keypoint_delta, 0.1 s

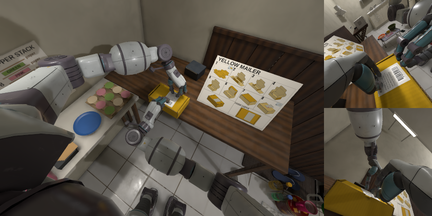R 9 613 431, 55 45 71, 31 -89 33, 15, tips 21 41 153, 30 75 155, 5 76 155. L 85 631 522, -1 100 1, -83 -1 56, 16, tips 21 -40 153, 30 -76 154, 6 -77 154. Base. Camera 1521, 0 84 54, 100 0 0

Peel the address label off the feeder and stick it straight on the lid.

R494489463499504499501496502t500500500i500500500 L498496499496501503504501497t500503500i500498500m500499500 B500500500
